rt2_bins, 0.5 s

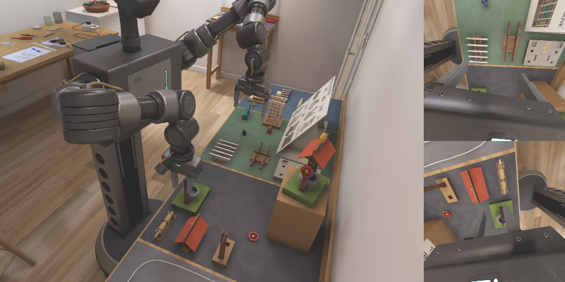R 421 -190 174, 0 0 -100, -98 -18 0, 38. L 420 240 253, 0 0 -100, 100 0 0, 110. Base. Camera 808 -685 823, -41 69 -60, 83 55 6

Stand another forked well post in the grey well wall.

0 201 88 130 128 128 128 167 128 128 128 128 128 128 0 128 128 128
